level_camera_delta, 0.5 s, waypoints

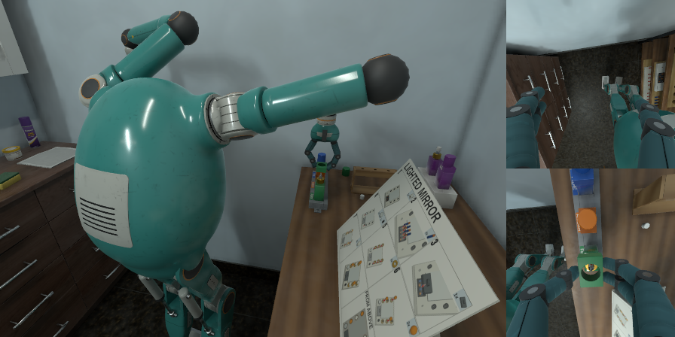R 225 407 839, -1 100 0, 96 0 -27, 29, tips 0 -23 145, 12 23 146, -12 23 146. L -450 240 1116, 0 100 0, 90 0 -43, 126, tips 0 75 145, 12 -74 147, -12 -74 147. Base. Camera 559, -1 45 90, 100 3 0

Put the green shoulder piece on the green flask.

R498505491499500500485t500512496i500490497m500491497 B500500500
